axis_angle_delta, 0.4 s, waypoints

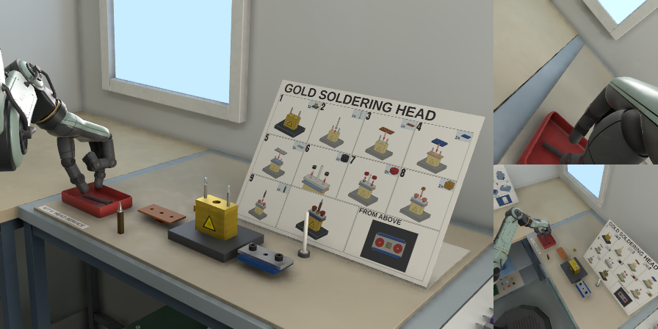R 456 443 903, 8 -16 -98, 99 16 5, 7, tips 19 38 149, 21 74 150, 8 53 90, -13 49 80. Camera -101 -682 1360, 63 71 -32, 76 -65 4

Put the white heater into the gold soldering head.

position: 5.0 -11.5 7.7; rotation: 0.98 0.19 0.08 2.3; gripper: 0.7; thumb: 0.0 0.0 0.0; index: 0.0 0.0 0.0; middle: 0.0 0.0 -0.1; ring: 0.0 -0.1 -0.1
